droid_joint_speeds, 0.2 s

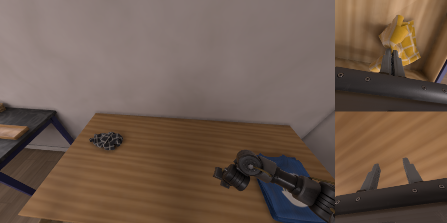R joints 42 37 -70 109 -79 -60 165, 452 -239 931, 38 -5 -93, -31 -95 -8, 51. L joints 26 80 -128 89 11 3 6, 36 581 832, -2 -19 -98, -100 -2 3, 3. Torso joints 945. Base. Head 7 41. Camera 133 10 1648, 75 9 -66, 12 -99 0

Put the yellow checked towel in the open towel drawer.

[0.00, 0.00, 0.00, 0.00, 0.01, 0.00, -0.01, 0.54, -0.46, -0.23, 0.39, -0.27, 0.36, -0.12, 0.09, 1.00, 0.001, 0.000, 0.000, 0.00, 0.00, 0.00]
